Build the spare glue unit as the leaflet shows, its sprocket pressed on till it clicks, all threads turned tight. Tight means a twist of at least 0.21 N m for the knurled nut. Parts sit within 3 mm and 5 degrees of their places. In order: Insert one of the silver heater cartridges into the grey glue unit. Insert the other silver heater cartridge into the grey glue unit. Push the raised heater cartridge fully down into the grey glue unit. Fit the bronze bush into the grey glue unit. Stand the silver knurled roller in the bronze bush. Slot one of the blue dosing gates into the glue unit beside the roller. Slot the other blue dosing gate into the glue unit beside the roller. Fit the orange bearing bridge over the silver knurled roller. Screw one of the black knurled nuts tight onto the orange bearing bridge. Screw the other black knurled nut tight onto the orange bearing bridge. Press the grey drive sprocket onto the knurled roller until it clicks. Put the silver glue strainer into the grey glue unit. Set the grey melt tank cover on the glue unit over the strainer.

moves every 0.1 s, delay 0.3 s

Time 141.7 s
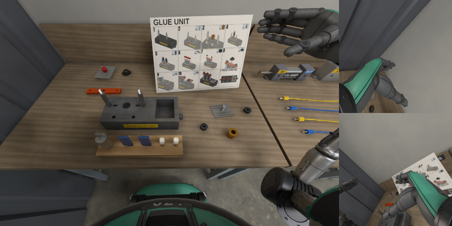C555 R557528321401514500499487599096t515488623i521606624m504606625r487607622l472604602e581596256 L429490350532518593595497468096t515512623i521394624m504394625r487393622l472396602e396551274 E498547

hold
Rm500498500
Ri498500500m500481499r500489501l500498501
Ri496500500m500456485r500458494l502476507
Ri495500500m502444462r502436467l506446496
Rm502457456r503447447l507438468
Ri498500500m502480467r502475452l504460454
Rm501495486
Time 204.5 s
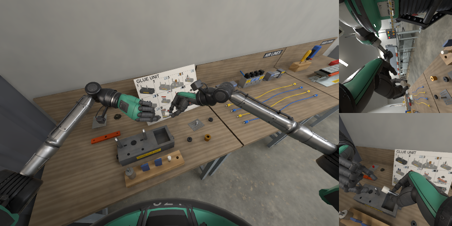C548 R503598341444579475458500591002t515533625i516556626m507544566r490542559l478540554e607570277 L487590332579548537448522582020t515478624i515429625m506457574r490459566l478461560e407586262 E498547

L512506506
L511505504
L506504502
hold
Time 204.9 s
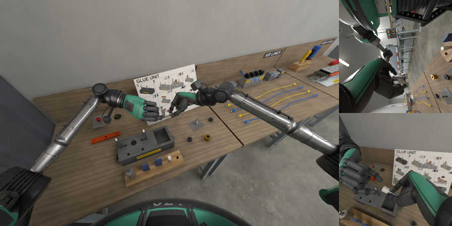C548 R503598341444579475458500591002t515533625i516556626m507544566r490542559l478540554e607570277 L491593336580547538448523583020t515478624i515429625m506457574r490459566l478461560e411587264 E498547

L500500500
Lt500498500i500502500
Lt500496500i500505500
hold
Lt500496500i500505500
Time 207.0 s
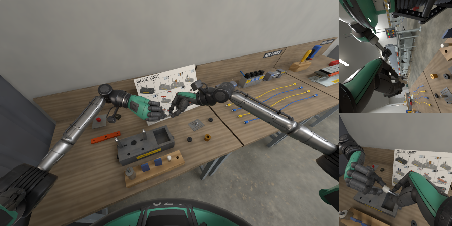C548 R503598341445579475458500591002t515533625i516556626m507544566r490542559l478540554e607570277 L494595337580547538448522582001t516465624i516441625m506456572r490459564l479461558e414588266 E498547

Rt501510497i502489496m500501499r500500499 Li500502499m500500497r500499498l500499498
Rt501512497i502488496m500501498r500501498l500501498
Rt501513496i502487495r500501497l500501498 Lt500502500i500499500m500500501r499500500l500500501
Ri502486495m500500498 L500500500t500509501i499492501m500501503r500501503l500501502
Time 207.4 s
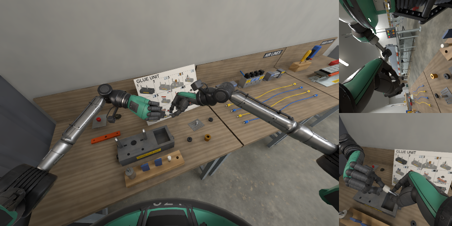C548 R504598341445579475458500591002t515533625i516556626m507544566r490542559l478540554e607570277 L494595337580547538448522582000t515461623i516444624m506456569r490459561l479461555e413588266 E498547

Rm500500498 Lt500514502i499487502m500500505r500502504l501502503
Lt500515502i499487502m500500505l501501503
Rt502509497i502490496 Lt499509501i499491501m500500502r500500502l500500502
Rt502506498i501493497m500500501 Lt500503500i500497500m500500502r500500502
Ri501493498m500500502r500499501l501500501 Ll500500501
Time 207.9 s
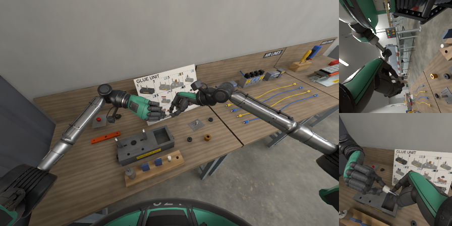C548 R503598341444579475458500591001t514534625i516556626m507545564r490543557l478541551e607570277 L494595337580547538448522582005t515467623i516438625m506457571r490460563l479461557e413588266 E498547

Rr500499502l501499502 Li500501500r500500501l500500501
Rm499499502
hold
hold
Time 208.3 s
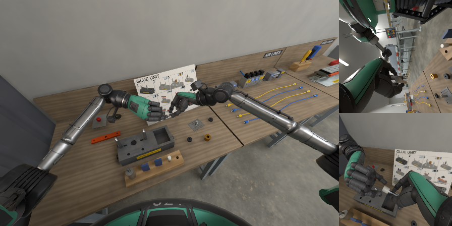C548 R503598340444579475458500591002t515533625i516556626m507545564r490543557l478541551e607570277 L494595337580547538448522582017t515476624i515430626m507457574r490460566l479461559e413588266 E498547

hold
L503501501
L505502502t500498500i500504499
Lt500496500i500507499
L501500500t500496500i500506500
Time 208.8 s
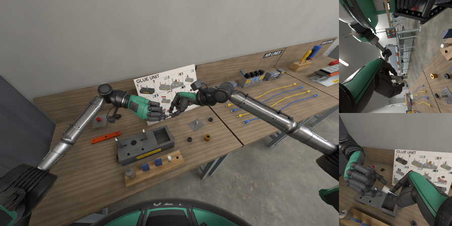C548 R503598341444579475458500591002t515533625i516556626m506544566r490542559l479540553e607570277 L494595337580547538448522582017t515476624i515430626m507457574r490460566l478461559e413588266 E498547

Lt500496500
Lt500496500i500504500
Lt500496500i501506500
Lt500496500
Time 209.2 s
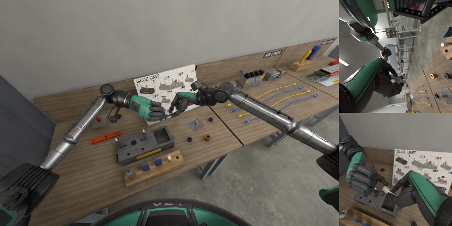C548 R503598341444579475458500591002t515533625i516556626m506544566r490542559l479540553e607570277 L495595338580547538448523582011t515472624i515436625m507457574r490460566l478461559e414588266 E498547

Lt500501500i500501500
Lt500496499i500505498m500500499
Lt500491497i501509496m500500497r500500498l501499498
Lt501487496i502513495r500500497
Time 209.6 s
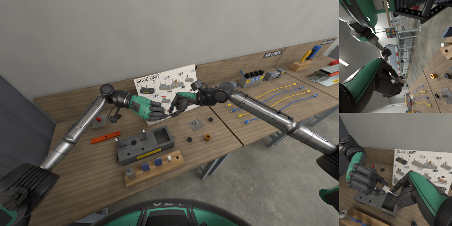C548 R503598341444579475458500591002t515533625i516556626m506544566r490542559l479540553e607570277 L495595338580547538448522582006t516469625i516439626m507457575r490460566l478461559e414588266 E498547

Lt501487496m500500497l501499497
Lm500500497r500500497
Lt501487496i502512496m500500497r500500497l500500498
Lm500500497r500500497l500500498
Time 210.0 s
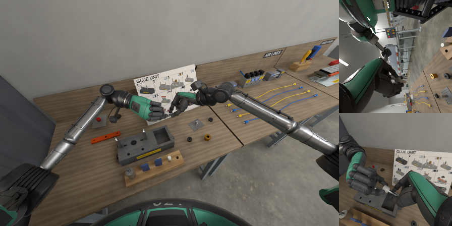C548 R503598341444579475458500591002t515533625i516556626m506544566r490542559l479540553e607570278 L495595338580547538448523582005t515468624i516440625m507456572r490460564l479461558e414588266 E498547

Rt500505499i501494498m500500501r500500501 Li502513496m500500497r500500497l500500498
Rt500502500i500498500m500500501r500500501 Lm500500497r500500497l500499498
Rt500499500i500501500m500500499r500500499 Lm500500497l500499498
Rt500499500i500501500m500500499r500500499 Lm500500497r500499498l500499498
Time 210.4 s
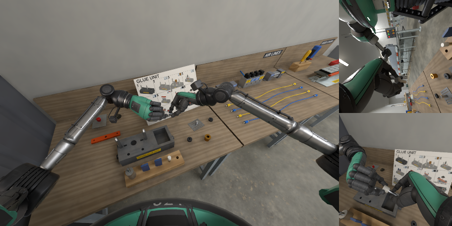C548 R503598341444579475458500591002t515533625i516556626m506544566r490542559l479540553e607570277 L495595338580547538448523582004t515468624i516440625m507456569r491460561l479460555e414588266 E498547

Rt500498499i500502499
Rt500497500 Lm500499498l500499498
Rt500494500i499507499m500500501r500500501l500500501 Lm500499498r499499499
Rt500493500i499510499m500500505r500500503l500499503
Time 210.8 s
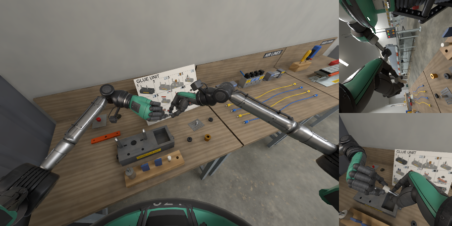C548 R503598341444579475458500591004t515532625i516558627m506544566r490542559l479540553e607570278 L495595338580547538448523582004t515468624i516440625m507456565r491460558l479459552e414588266 E498547

Rt500496500i499508500r500500504l500499504
Rt500499500m500500505l501499504 Lr500498499
R501498500t500501500m500499503r500500502l501500503
R506491502i500499500m500500502r500500502
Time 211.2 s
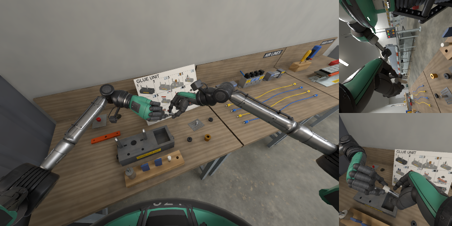C548 R503598341444579475458500591013t515526625i515565625m506544569r490542560l478540555e607570277 L495595338580547538448522582005t515468624i516441625m507455563r490459557l478458551e414588266 E498547

R512483505m500500502l500500502
R518475507r500500502e510485500
R522472508502500499500m500500502r500499501
R521480505507502497500r500499501
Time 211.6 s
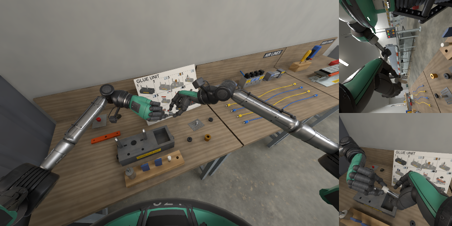C548 R505595341445579475458500591014t515526624i515568626m506543572r490542564l479539559e607569277 L495595338580547538448522582005t515468624i516441625m507455563r490457556l478458551e414588266 E498547

R517494501511503495500
R514503498514504494500r500499501
R512507496516504493500
R512508495516504493500
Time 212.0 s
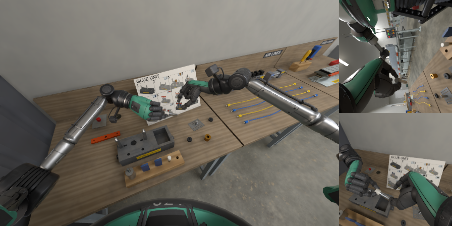C548 R514587344446582482460495591014t515526624i515567626m506543574r490541565l479539560e612563276 L495596338580547538448523582005t515468624i516441625m507455563r490457556l478458551e414588266 E498547

R512509496516504493500
R512509496516504493500
R512509496516504492500
R512509496516504492500
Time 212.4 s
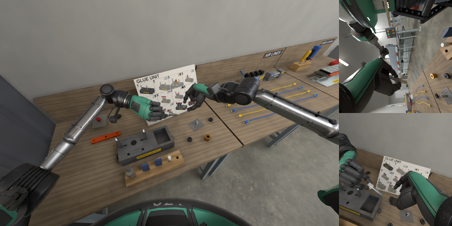C547 R520590344455589508465474590014t515526624i515567626m506543574r490540566l479539560e619561267 L495595338580547538448523582005t515468624i516441625m507455563r490457556l478458551e414588266 E498547

R512509496517504493500
R512509496517504493500
R512510496516504492500
R512510496516504492500
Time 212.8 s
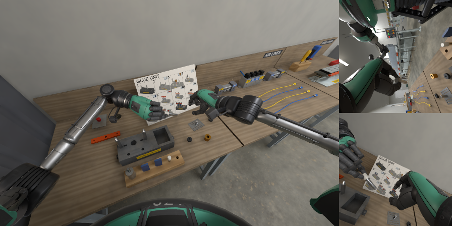C548 R525594343465589529466458584014t515526624i515567626m506543574r490540566l479539560e621561261 L495595338580547538448523582005t515468624i516441625m507455563r490457556l478458551e414588266 E498547

R512510497517504493500
R511509497516503493500
R509508497513503494500
R507506498510503495500
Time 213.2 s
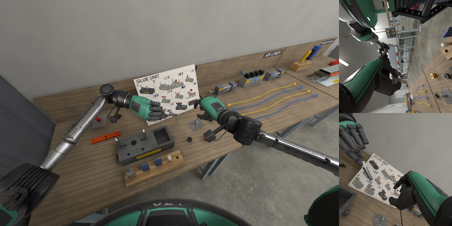C548 R531597343476582552466442574014t515526624i515567626m506543574r490540566l479539560e622565253 L495595338580547538448523582005t515468624i516441625m507455563r490457556l478458551e414588266 E498547

R505504499507502496500e498505493
R503502500504501498500e500501497
hold
hold
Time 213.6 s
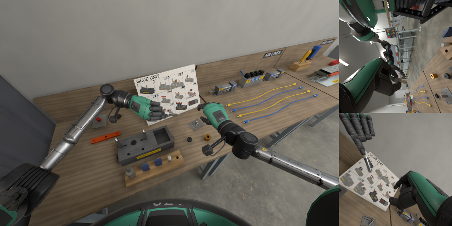C547 R535600342484572567464432564014t515526624i515567626m506543574r490540566l479539560e621570246 L495595338580547538448522582005t515468624i516441625m507455563r490457556l478458551e414588266 E498547

hold
L498502499497498502500
L495504497494496504500
L492507495491494505500
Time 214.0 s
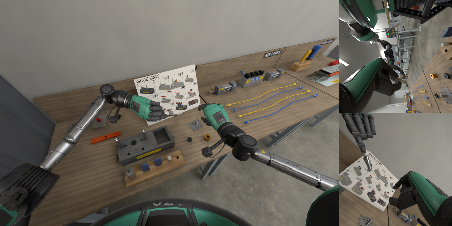C548 R536601342485571569464431563014t515526624i515567626m506543574r490540566l479539560e621570245 L495596338580547538448522582005t515468624i516441625m507455563r490457556l478458551e414588266 E498547

L490509494489493506500
L489510494487492508500
L489510494486491508500
L489511494487490508500
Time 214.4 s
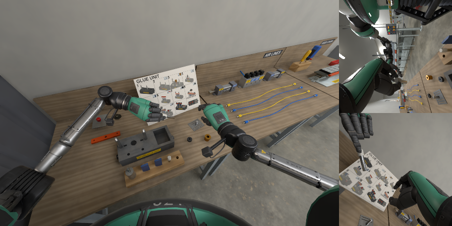C548 R536601342485571569464431563014t515526624i515567626m506543574r490540566l479539560e621570245 L492598336575555537441528576005t515468624i516441625m507455563r490457556l478458551e412588265 E498547

L489511494487489509500
L489511493488489509500
L489511493488489509500
L489511494489488509500e485491493
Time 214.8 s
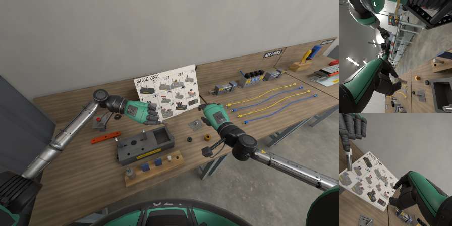C548 R536601342485571569464431563014t515526624i515567626m506543574r490540566l479539560e621570245 L487604333562571534428534561005t515468624i516441625m507455563r490457556l478458551e407587261 E498547

L489511494489488509500e485491493
L489511494490488509500
L489511494491487509500
L489511493491487510500
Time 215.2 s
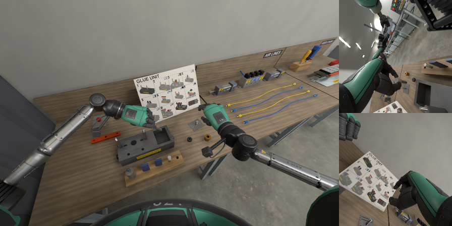C547 R536601342485571569464431563014t515526624i515567626m506543574r490540566l479539560e621570245 L481610330544585528413532538005t515468624i516441625m507455563r490457556l478458551e400583256 E498547

L489511493492487510500
L489511494493486510500
L489512495493486510500
L490512494493486510500
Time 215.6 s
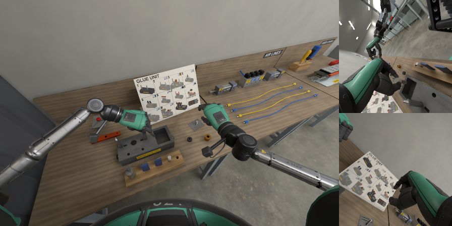C548 R536600342485571569464431563014t515526624i515567626m506543574r490540566l479539560e621570245 L476615327528593523405524519005t515468624i516441625m507455563r490457556l478458551e397581254 E498547

L490511494494486510500t502487496
L491511495495488509500
L493512496496491507500
L496512498498495504500
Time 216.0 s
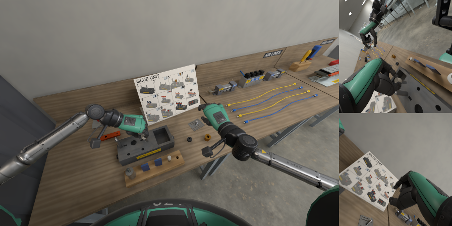C548 R536600342485571569464431563014t515526624i515567626m506543574r490540566l479539560e621570245 L470621324508598516401509494005t515468624i516441625m507455563r490457556l478458551e393577251 E498547

L498512499499498502500
L499513500499499501500
L500512500
L500507500
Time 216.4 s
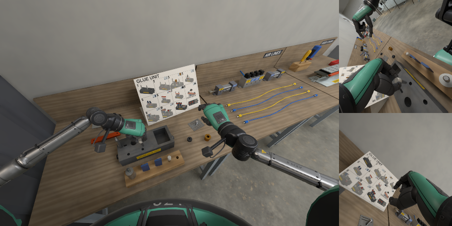C548 R536600342485571569464431563014t515526624i515567626m506543574r490540566l479539560e621570245 L468626323499599512401501485005t516468624i516441625m507455563r490457556l478458551e393578250 E498547

hold
hold
hold
hold
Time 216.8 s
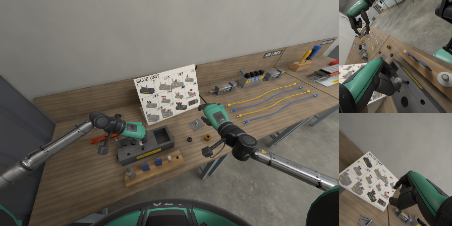C548 R536600342485571569464431563014t515526624i515567626m506543574r490540566l479539560e621570245 L468630323499599512401501484005t516468624i516441625m507455563r490457556l478458551e393579250 E498547

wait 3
L500500500499500500500
hold
L500501500498500501500
L500501500498500501500
L501500500498500500500
L500500500498500500500
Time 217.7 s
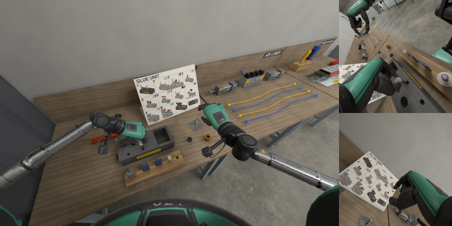C548 R536600342485571569464431563014t515526624i515567626m506543574r490540566l479539560e621570245 L468630323499599510401501484005t516468624i516441625m507455563r490457556l478458551e394579250 E498547

L500501500498500501500
L500501500498500501500
hold
L500502500499500500500
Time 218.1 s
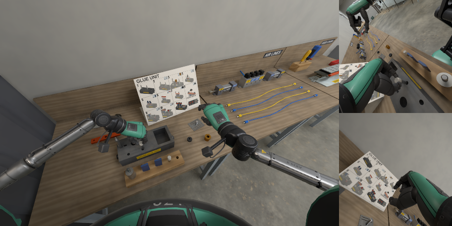C548 R536600342485571569464431563014t515526624i515567626m506543574r490540566l479539560e621570245 L468630323498600507401499484005t516468624i516441625m507455563r490457556l478458551e395579252 E498547

L500503500
L500500500
hold
hold
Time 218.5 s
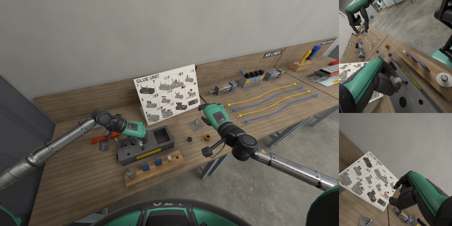C547 R536600343485571569464431563014t515526624i515567626m506543574r490540566l479539560e621570245 L468630323498600505401499484005t516468624i516441625m507455563r490457556l478458551e395579252 E498547

hold
hold
hold
hold
L500499500499500500500
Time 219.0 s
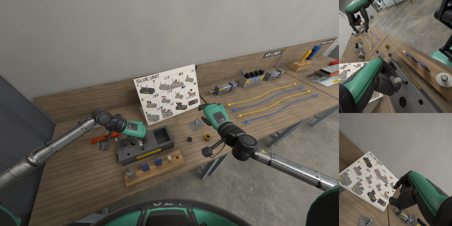C548 R536600342485571569464431563014t515526624i515567626m506543574r490540566l479539560e621570245 L468630323498600505401499484005t516468624i516441625m507455563r490457556l478458551e395579252 E498547

L500498500
L500498501498500500500
hold
L501499500498500500500
L500500500498500501500
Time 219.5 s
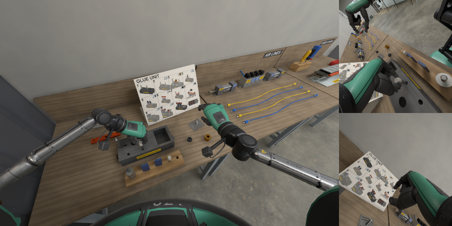C548 R536600342485571569464431563014t515526624i515567626m506543574r490540566l479539560e621570245 L468630322498600504401498484005t516468624i516441625m507455563r490457556l478458551e395579253 E498547

L500500500498500501500
L500500500498499500500
L500499500498500500500
L500499501498500500500
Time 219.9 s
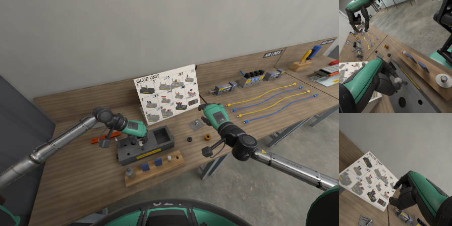C548 R536600342485571569464431563014t515526624i515567626m506543574r490540566l479539560e621570245 L468630323497600501401497484005t516468624i516441625m507455563r490457556l478458551e396579254 E498547

hold
L500501500499500500500
hold
L500502500499500500500
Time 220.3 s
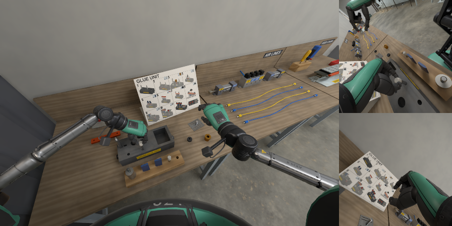C548 R536600342485571569464431563014t515526624i515567626m506543574r490540566l479539560e621570245 L468630323497600498401497484005t516468624i516441625m507455563r490457556l478458551e396580255 E498547

L500503500
L500504500
L500500500
hold
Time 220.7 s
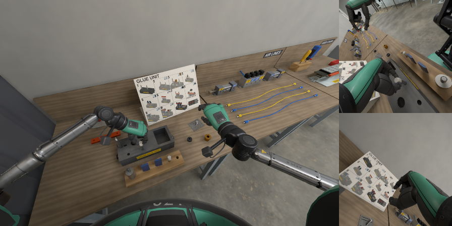C547 R536600342485571569464431563014t515526624i515567626m506543574r490540566l479539560e621570245 L468630323497600497401497484005t516467624i516441625m507455563r490457556l478458551e397580256 E498547

hold
hold
hold
hold
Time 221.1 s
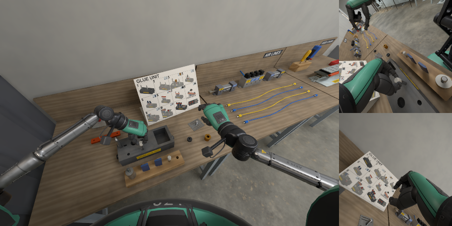C548 R536600342485571569464431563014t515526624i515567626m506543574r490540566l479539560e621570245 L468630323497600497401497484004t516467624i516441625m507455563r490457556l478458551e397580256 E498547

L500499499
L500496499
L500493500
L500494500
hold
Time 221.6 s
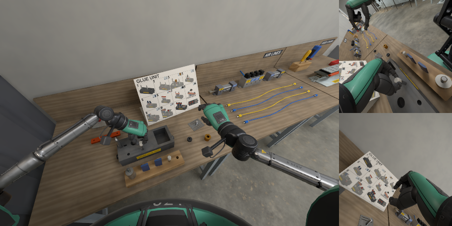C548 R536600342485571569464431563014t515526624i515567626m506543574r490540566l479539560e621570245 L468630323497600497401497484004t516467624i516441625m507455563r490457556l478458551e397580255 E498547

hold
hold
hold
hold
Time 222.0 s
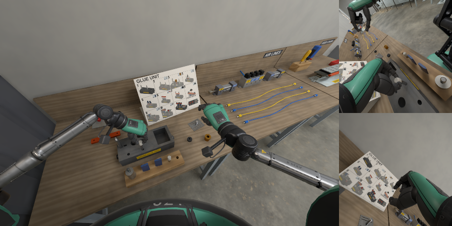C548 R536600342485571569464431563014t515526624i515567626m506543574r490540566l479539560e621570245 L468628323497600497401497484004t516467624i516441625m507455563r490457556l478458551e397579256 E498547

L500499500
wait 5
L499500500t500488496i502513495
hold
hold
hold
L500500500
L500502500501500500500
L500503500501500499500
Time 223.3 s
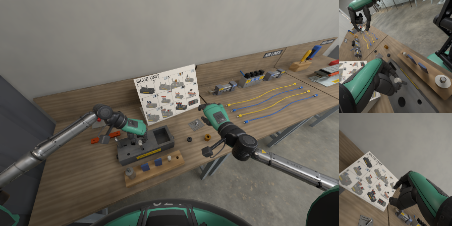C548 R536600342485571569464431563014t515526624i515567626m506543574r490540566l479539560e621570245 L468628323497600497401497484005t516468624i516441625m507455563r490457556l478458551e396579256 E498547

L499503500501500499500
L499503500
L500503500
L501503500
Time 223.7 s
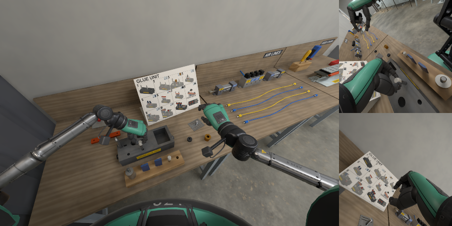C548 R536600342485571569464431563014t515526624i515567626m506543574r490540566l479539560e621570245 L468629323498600498401498484005t516468624i516441625m507455563r490457556l478458551e396580255 E498547

L500503500
L500505500
L500500500
hold
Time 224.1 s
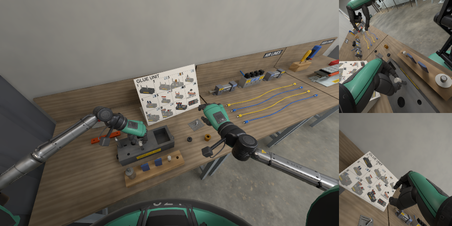C548 R536600342485571569464431563014t515526624i515567626m506543574r490540566l479539560e621570245 L468631323498600498401498484004t516468624i516441625m507455563r490457556l478458551e396580255 E498547

L499499500
hold
hold
hold
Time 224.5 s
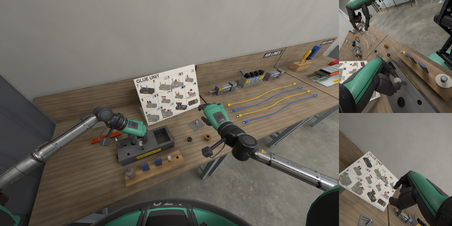C548 R536600342485571569464431563014t515526624i515567626m506543574r490540566l479539560e621570245 L468631323498600498401498484004t516468624i516441625m507455563r490457556l478458551e396580255 E498547

hold
L500499499
L500498499
L501499499499500499500
L501501499
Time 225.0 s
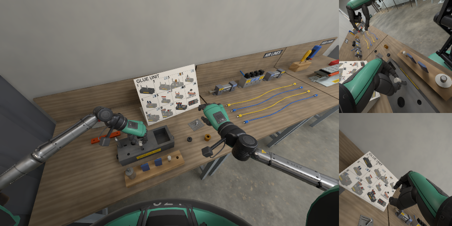C548 R536600342485571569464431563014t515526624i515567626m506543574r490540566l479539560e621570245 L468630323498600498401498484004t515468624i516441625m507455563r490457556l478458551e396580255 E498547

L500503500
L500503500
L500504500
L500506499
